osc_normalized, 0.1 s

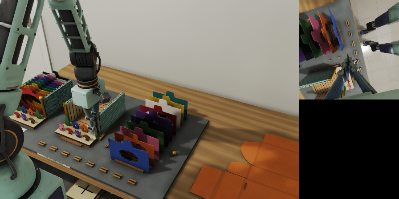R 387 30 957, 0 -1 -100, -100 2 0, 2. Base. Camera -228 -503 1620, 73 38 -56, 46 -89 0

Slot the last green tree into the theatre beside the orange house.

[0.085, 0.092, 0.037, 0.000, 0.000, 0.000, 1.00, 0.000, 0.000, 0.000]
